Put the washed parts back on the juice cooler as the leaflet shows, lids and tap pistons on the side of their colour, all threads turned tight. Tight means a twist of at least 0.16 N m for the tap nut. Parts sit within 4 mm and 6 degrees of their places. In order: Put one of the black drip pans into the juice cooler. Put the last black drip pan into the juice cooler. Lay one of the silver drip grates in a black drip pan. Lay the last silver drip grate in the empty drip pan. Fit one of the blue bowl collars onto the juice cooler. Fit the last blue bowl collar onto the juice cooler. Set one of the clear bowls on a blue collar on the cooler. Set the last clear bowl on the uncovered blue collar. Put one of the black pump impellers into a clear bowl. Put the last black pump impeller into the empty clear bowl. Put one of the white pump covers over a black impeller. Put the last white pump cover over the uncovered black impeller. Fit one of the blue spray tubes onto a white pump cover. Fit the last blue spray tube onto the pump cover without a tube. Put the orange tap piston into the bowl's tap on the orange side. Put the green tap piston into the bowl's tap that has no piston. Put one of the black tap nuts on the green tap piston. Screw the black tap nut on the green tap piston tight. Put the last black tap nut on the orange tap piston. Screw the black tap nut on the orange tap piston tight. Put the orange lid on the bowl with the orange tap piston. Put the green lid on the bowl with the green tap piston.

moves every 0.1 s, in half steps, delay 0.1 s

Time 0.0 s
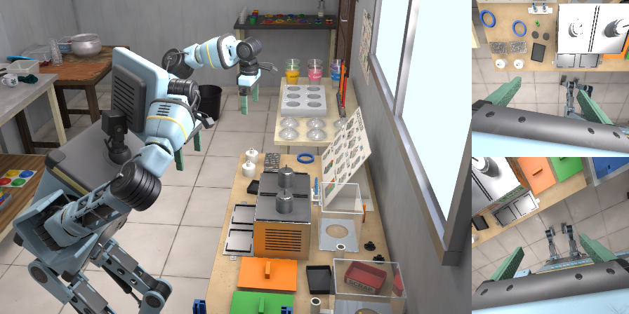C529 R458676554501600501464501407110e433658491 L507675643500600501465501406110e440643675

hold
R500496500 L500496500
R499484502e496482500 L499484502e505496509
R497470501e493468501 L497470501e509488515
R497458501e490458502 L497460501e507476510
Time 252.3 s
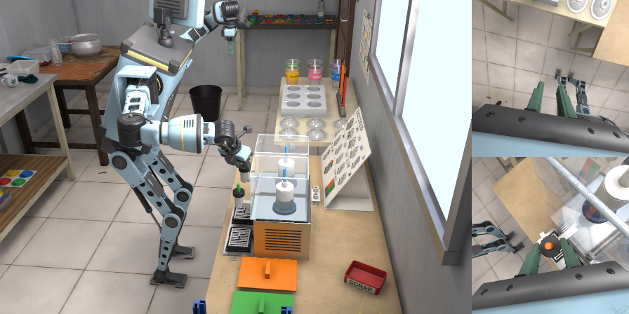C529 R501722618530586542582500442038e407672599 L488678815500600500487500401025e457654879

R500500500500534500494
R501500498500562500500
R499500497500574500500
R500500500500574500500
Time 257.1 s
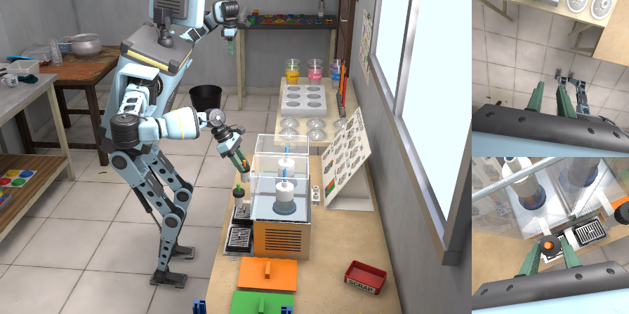C529 R501722617548585480460500408039e403673599 L488677815500600500487500401025e457653879

R500502500500598500500
R500502500500598500500
R500500500500562500500e560496513
R500500500500522500500
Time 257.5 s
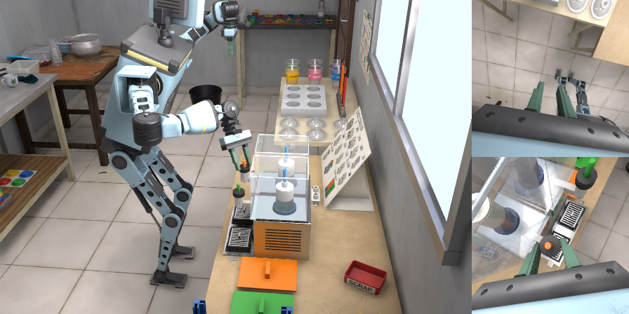C529 R501722617524586454410501456039e422673602 L488678815500600500487500401025e457654879

hold
hold
hold
hold
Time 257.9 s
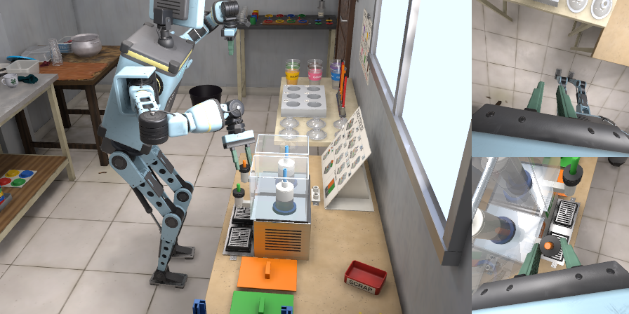C529 R501723617519586452406502465039e425672603 L488677815500600500487500401025e457654879

R500500500500500500510
R500500500500500500508
hold
hold
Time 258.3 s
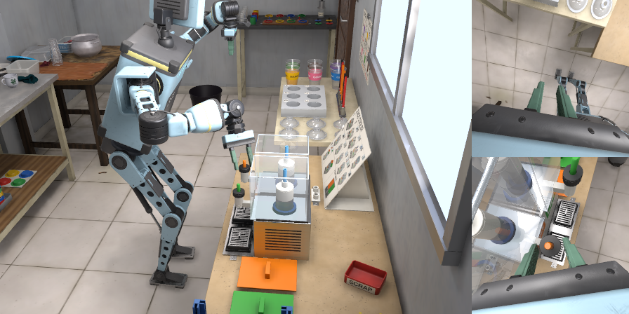C529 R501722617519586452406502465047e425672603 L488678815500600500487500401025e457654879

R500502500502476501500
R500502500502432501500
R500500500501406498500
R500498500501404498500
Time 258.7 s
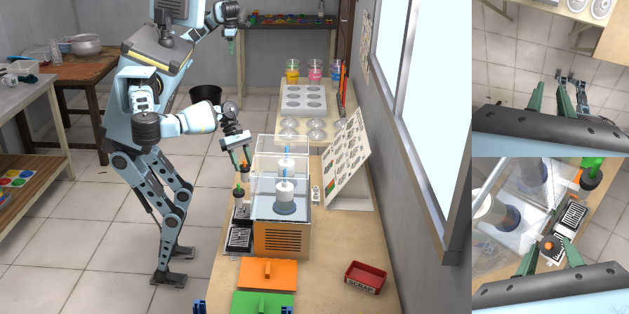C529 R501723617533586461423501436047e418673601 L488678815500600500487500401025e457654879

R501498503500410500500
R501500503500418500500
R502500501498424499500
R500500500498428499500
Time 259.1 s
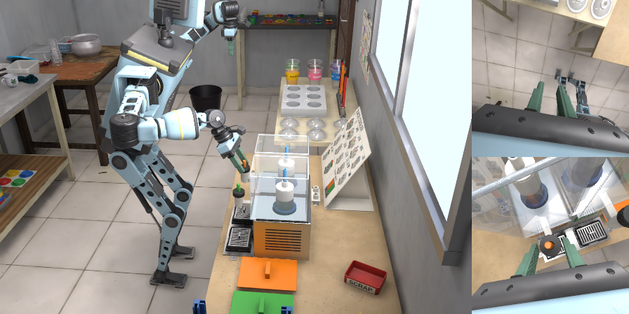C529 R501722618550586489478501402047e401673599 L488678815500600500487500401025e457654879

R500500500500430500500
R500500500500430500500
R499500502500428500500
R499500502500426500500
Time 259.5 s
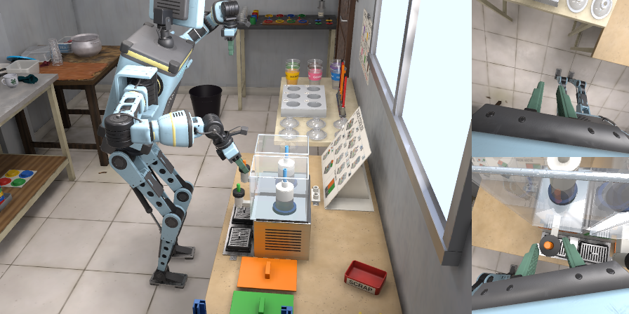C529 R501722618549586516531500405047e397673599 L488678815500600500487500401025e457654879

R501500503500424500500
R499500502498422499500
R499500502498438499486e542496499
R499500502500470500500
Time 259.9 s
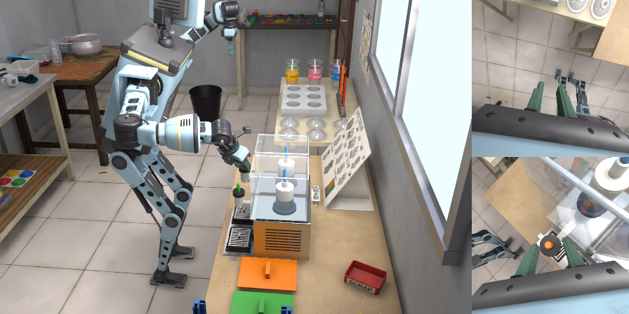C529 R501723618531586540580499440040e407673599 L488678815500600500487500401025e457654879

hold
hold
R500500500500518500500
R501500498500550500500
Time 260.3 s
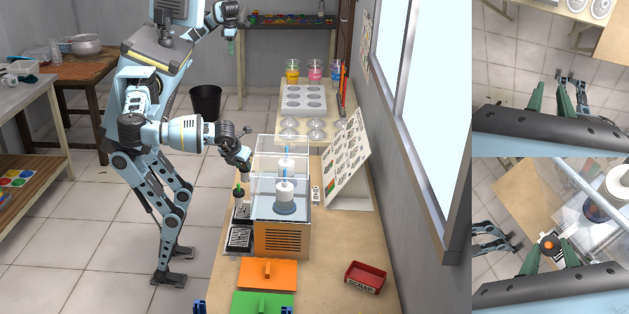C529 R501723618530586541581499441039e407673599 L488678815500600500487500401025e457654879

R501500498500572500500
R498500499500576500500
R500500500500572500500
R501500498500572500500
